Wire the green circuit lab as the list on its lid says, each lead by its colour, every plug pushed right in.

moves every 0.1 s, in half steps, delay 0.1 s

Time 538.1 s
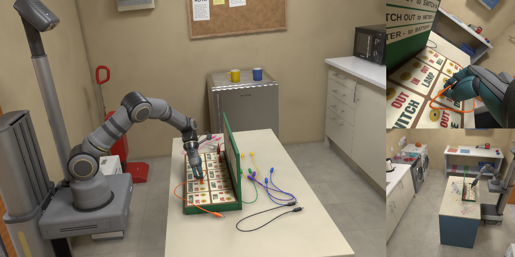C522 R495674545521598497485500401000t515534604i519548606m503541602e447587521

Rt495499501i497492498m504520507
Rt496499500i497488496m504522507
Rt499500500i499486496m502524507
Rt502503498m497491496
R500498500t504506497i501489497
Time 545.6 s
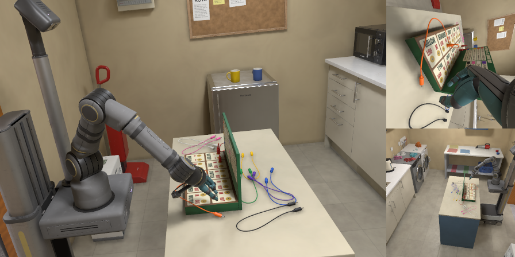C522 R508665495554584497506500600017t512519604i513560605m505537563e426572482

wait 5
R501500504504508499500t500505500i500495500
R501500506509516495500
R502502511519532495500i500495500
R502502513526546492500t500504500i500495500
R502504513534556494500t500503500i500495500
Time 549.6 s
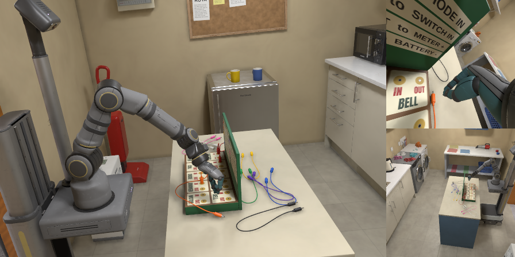C522 R509667504501600500573500432000t512534604i515543605m505537557e430570503

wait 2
Rt501503499
R500502500i501497499
R500518500
R500536500e523514494
R500552498
R500556498
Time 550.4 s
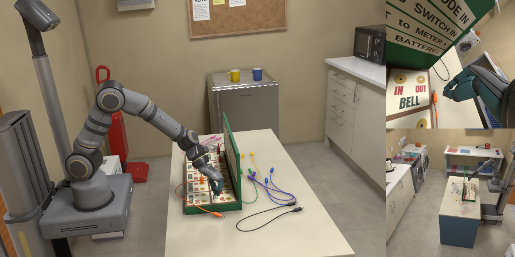C522 R509670504501600500573499431000t513534604i515543605m505537557e432571503

R500542500
R500524500
hold
hold
hold
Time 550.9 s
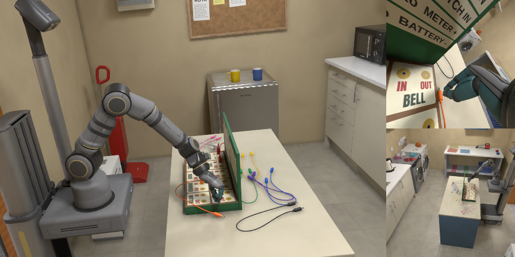C522 R509676504501600500573500431000t513534604i515543605m505537557e436573502

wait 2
R500502498
R502506498
R502512500
R500514500
R500514498
R499512494
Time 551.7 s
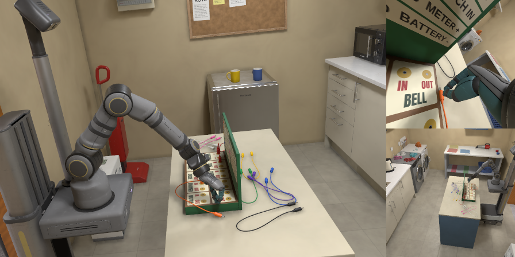C522 R510678504501600500573500431000t513534604i515543605m505537557e437574502

R501510492
R502510490
R502510490
R502512490
R499514492
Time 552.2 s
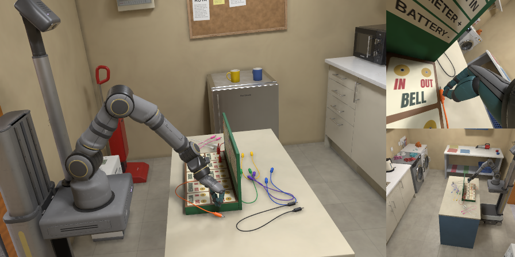C522 R510680502501600500573500431000t513534604i515543605m505537557e438575502

R499514494
R499514496
R501514496
R501516496
R501516496
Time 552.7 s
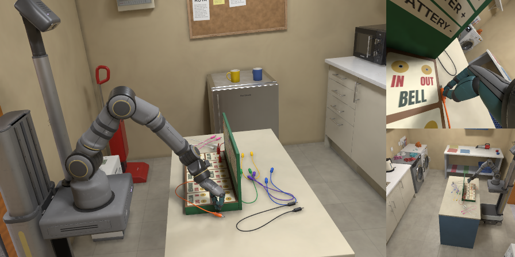C522 R510683501501600500573500431000t513534604i515543605m505537557e440576502

R501516496
R501514496
R501514496
R501514496
R501516494
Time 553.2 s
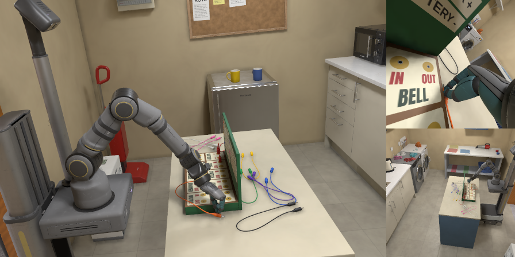C522 R510686501501600500573500431000t513534604i515543605m505537557e442578502

R501516494
R499518494t500503498
R500500500i500499499
Rt500504498
hold
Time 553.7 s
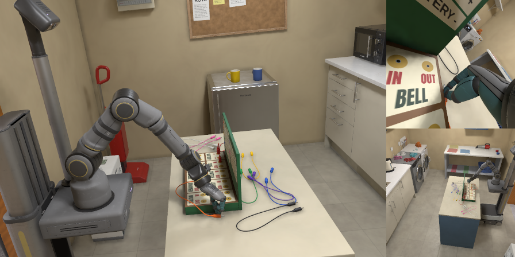C522 R510687500501600500573499431000t512533604i516541605m505537557e442579502

R500500500t500503499i500499500
hold
hold
hold
R500486498
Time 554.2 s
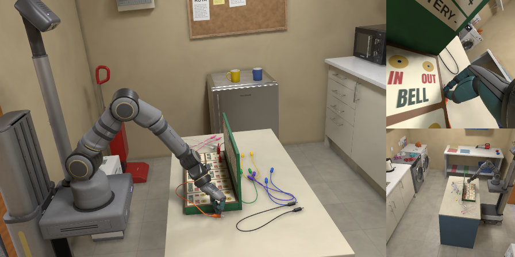C522 R510687500501600500573499431000t512533603i515542605m505537557e442578502

R500472498
R500458500
R500454500i500498499
R500464500500500502500
hold
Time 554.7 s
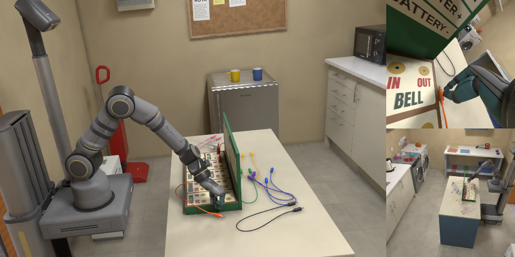C522 R510681500501600500573499431000t512533603i515542605m505537557e439576502

hold
hold
hold
Rt500503499
R502500500500498500500
R500500500504490499500
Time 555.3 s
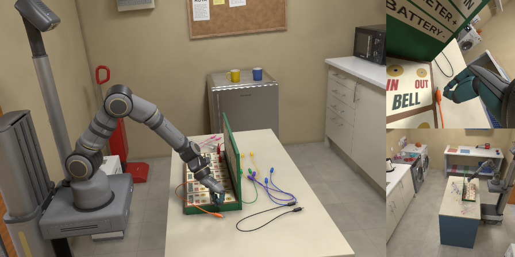C522 R510679500500600500573500431000t512533603i515543605m505537557e438575501

R500500500507478497500
R498500500511466496500t501504499
R498500502513458494500
R498500502515454494500i500497499
R495498503517452495500i500497499
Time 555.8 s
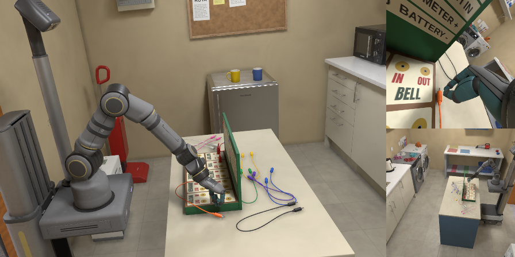C522 R510679501502600505584501445000t512534603i515543605m505537557e436573500

R493500503517452495500
R493500503517452495500
R493502503517452497500
R495502503515452496500
R498500502515452494500
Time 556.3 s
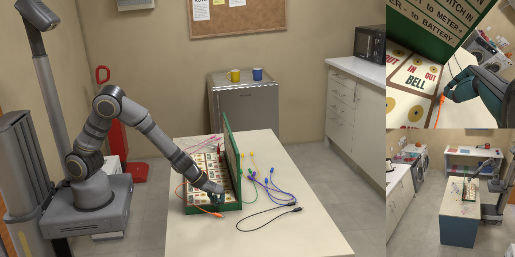C522 R509679502502599517597503475000t512534603i515543605m505537557e433572493

R500500502515454493500
R500508500513462494500
R502520500509472495500
R500534500507484497500t501503499
R502540500
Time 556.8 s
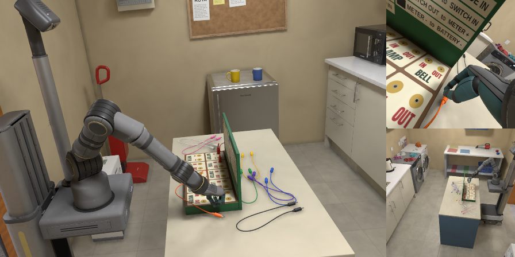C522 R508681503499597524600501499000t512534603i515543605m505537557e431578474

R500532498
hold
R500508500
hold
hold
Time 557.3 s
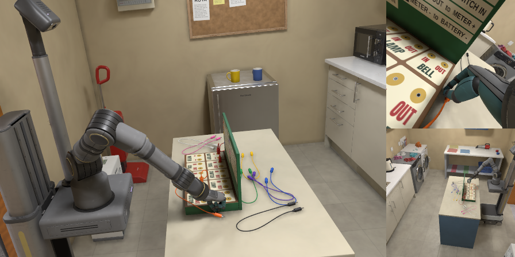C522 R508686503499597526600500503000t512534603i515543605m505537557e433584468

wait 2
R500504500
R500510500
R500514500
R500514498
R500514498
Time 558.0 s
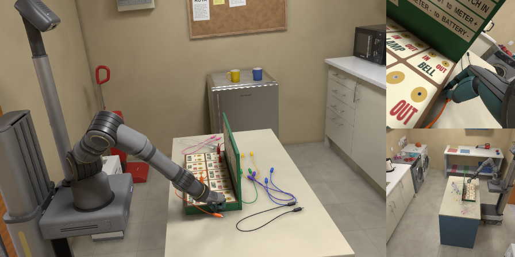C522 R508688503499597526600500503000t512534603i515543605m505537557e433585468

R500514500
hold
R500506500t500502499
hold
hold
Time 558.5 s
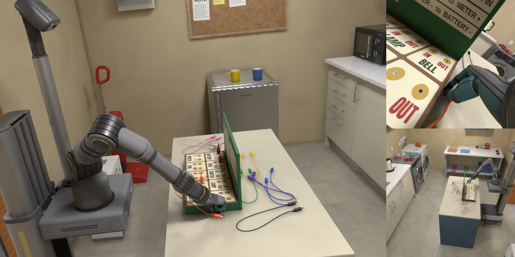C522 R508690503499597526600500503000t512534603i515543605m505537557e434587466

Ri501498499
hold
R500500498
R500500486i500498499
R501500472t500495501i499503501m500500505
R501500462t500498501i499502501
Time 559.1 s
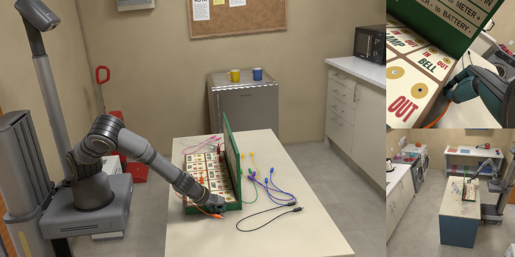C522 R508690502499597526600500503000t512534603i516543605m505537557e434587466

R500500455m500500505
R500500455i499499500
R500500453t500502501
R500500455t500502500
R500498455t500502500
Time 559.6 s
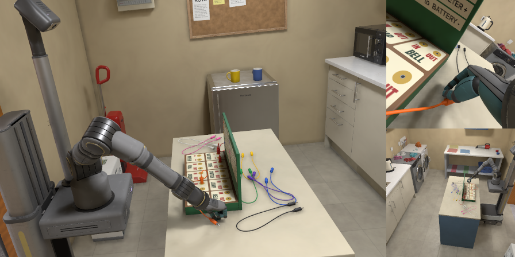C522 R508690494499597526600500503000t513533604i514544606m505536563e431588463

R501488460t500500499i501498499
R501472468t500504499i501494498m500500498
R501450480t500506498i501492497m500500497
R500438490
R501448496m500500497
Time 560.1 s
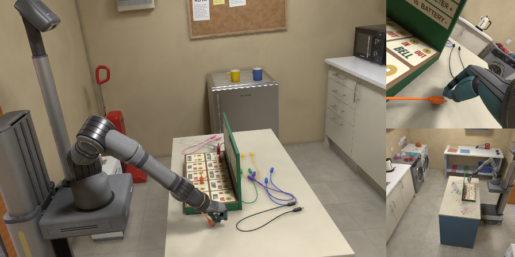C522 R508685487499597526600500503000t513534604i514542605m505537560e428586462

Rt501502499i501497499m500500497
R500486500
Rm500500498
hold
hold
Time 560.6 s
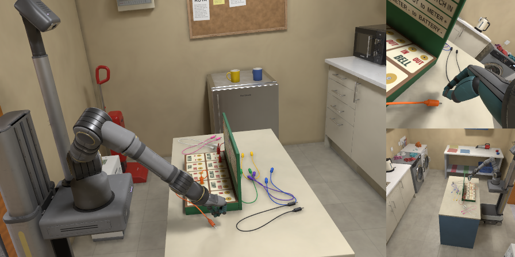C522 R508680487499597526600500503000t513533604i515542605m505537557e426581465

R500500502492496501500i500498499
R497500504484492501500t500498500i499502500m500500502
R495498507467486500500t500491500i499511501m500500504
R494496509452478498500t500486501i499517501m500500505
R492494513438472493500t500487500m500500504
R489494514433466488500i499510499
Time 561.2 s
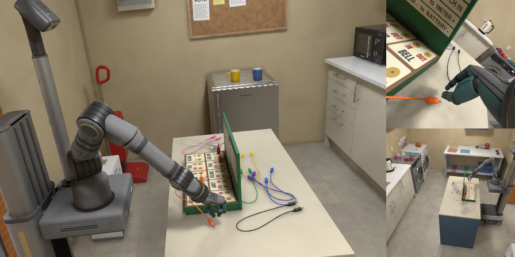C522 R507680487498599513600501509004t513527604i514550606m505536560e428578472

R485490514432458482500t500496500i499504499
R482490513439452477500
R480490511451448477500
R478492510465448482500
R482494509479456490500
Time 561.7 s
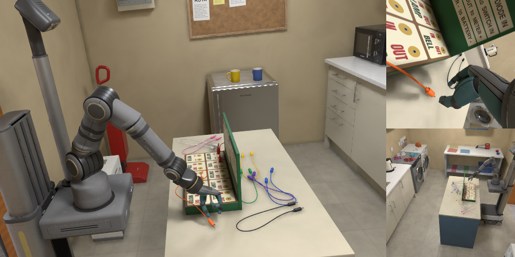C522 R505678488511595472594499535018t513518604i513560605m505536562e428571486

R487496506489468496500t500501500
R491498503496480499500
hold
hold
R500500500500498500500
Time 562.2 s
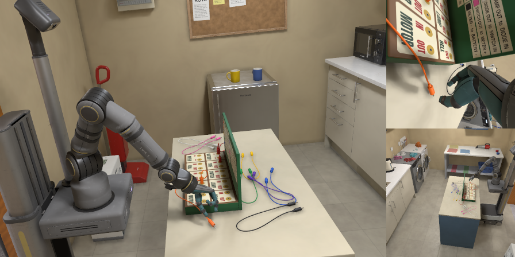C522 R502678489522592466584500555017t513519604i513560605m505536562e425571482

hold
hold
hold
R500532500494498497500
R500562502489496492500e551532488
R498574502487496492500e557540485
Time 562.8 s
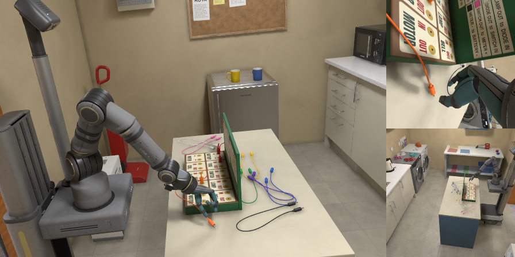C522 R502679489523591466583500556017t513519604i513560605m505536562e425572481

R498564500491498494500
R498538500
hold
hold
R500502498
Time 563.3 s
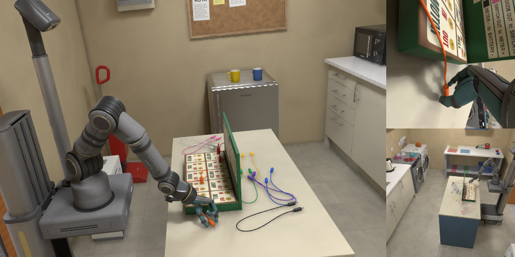C522 R502689490527589462582500557017t513519604i513560605m505536562e433578479

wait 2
R500500500
hold
Rt500503500i500499500
Rt500505500i500497500
hold
Rt500504500i500497500
Rt500504500i500497500
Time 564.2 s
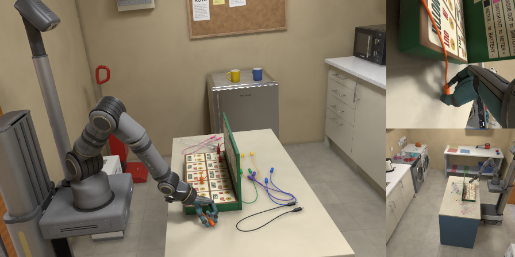C522 R502689490527588462582500557012t513523604i513558605m505536562e434578479

Rt500504500i500497500
Rt500504500i500496500
Rt500504500
Rt500504500i500496500
Rt500504500i500496500
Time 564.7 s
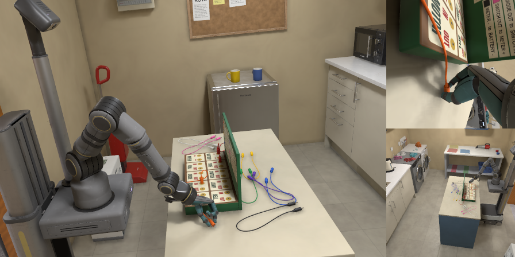C522 R502689490527588462582500557004t513528605i513554605m505536562e434578479

Rt500504500i500496500
Rt500503499i500497499
Rt501509497i502491497m500500498
Rt501515494i502486494m500500497
Rt501516493i502485494
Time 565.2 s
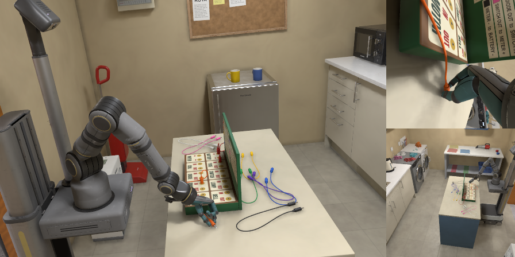C522 R502689490527588462582500557001t513530605i513551605m505537561e434578479

Rt501516494i502485495m500500497
Rm500500497
hold
Ri503485494m500500497
hold
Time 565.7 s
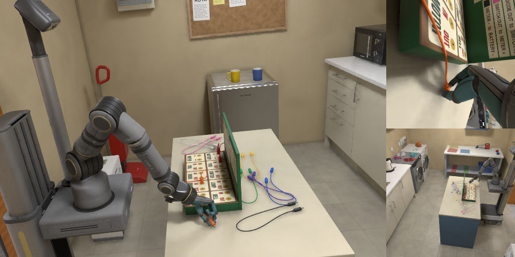C522 R502689490527589462582500557000t513531604i513551605m505537557e434578479

hold
Rm500500498
hold
hold
R500484500496498497500m500501498
R502464502493496495500
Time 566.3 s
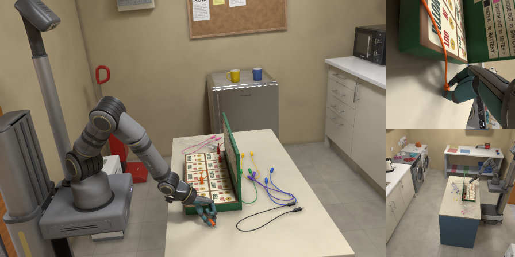C522 R502689490527588462582500557000t513531604i514551605m505537554e434578479

R501426508488502488500
R501392516489512482500
R503364527497524473500
R504350533508536465500
R505348539523546459500
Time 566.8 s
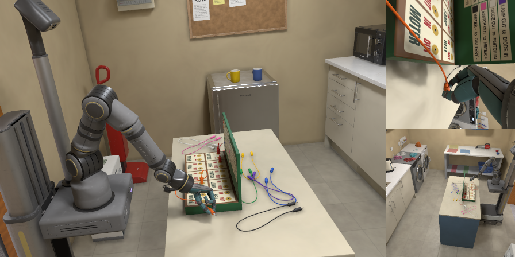C522 R503675491532584456584496554001t513531604i514551605m505538553e425569488

R506352546538552456500t503516494
R509368556552552456500
R510386571564550460500
R516414586572544468500
R520438599577542475500
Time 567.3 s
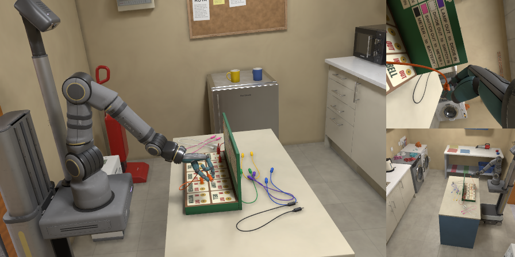C522 R504648501542583464591463519001t514531604i514551605m505538553e406561504

R522464609582540484500
R523482614583540490500
R522494617584540496500
R522500619582542498500
R523502624581544500500
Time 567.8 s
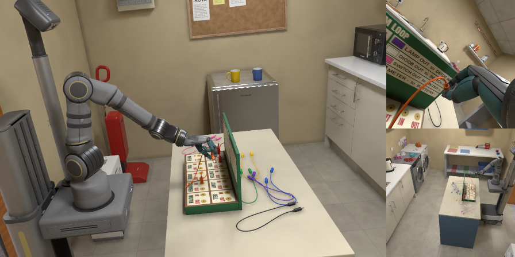C522 R508640520547588494585453476001t514531604i514551605m505538553e407562506

R523504628579548499500e593526488
R524508634579550499500e611538495
R525516640575552501500
R525540638567552499500
R522568634555550499500
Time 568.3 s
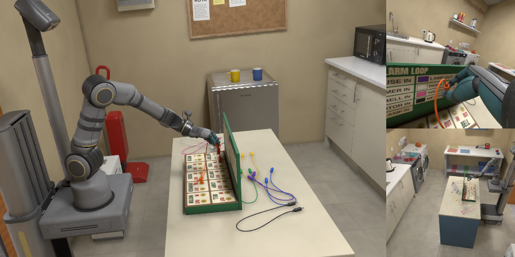C522 R514640549553580528567481428001t514531604i514551605m505538553e425567505

R518602617539548499500
R513622600525542496500
R510628573511532496500
R506618550501520496500t501516494
R503586527496510497500
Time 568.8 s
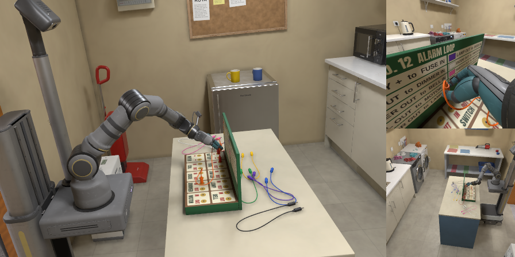C522 R518658572563571530541502409001t514531604i514551605m505538552e447586519

R500552512
R500526502498502500500
hold
hold
hold
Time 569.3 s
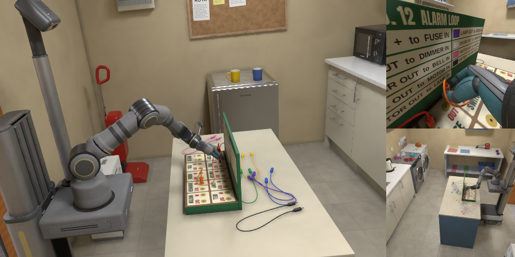C522 R518669575566571526537500407001t513531604i514551605m505538552e451595526

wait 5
R501498496
hold
hold
hold
hold
R497508506504500503500
R496518511508500503500
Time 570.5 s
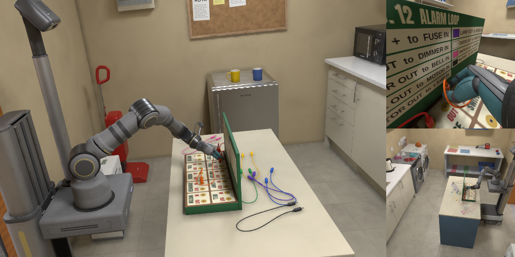C522 R518669575566571526537500407001t513531604i514551605m505538552e451595526

R496526513510500504500
R496528511
R497522508
R499516504504500501500
R500512500
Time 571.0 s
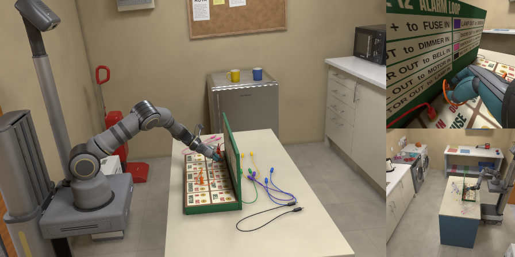C522 R518674577564571529537505407001t513531604i514551605m505538552e452598527

R500510498
R500510498
R500508498
R500506498
hold
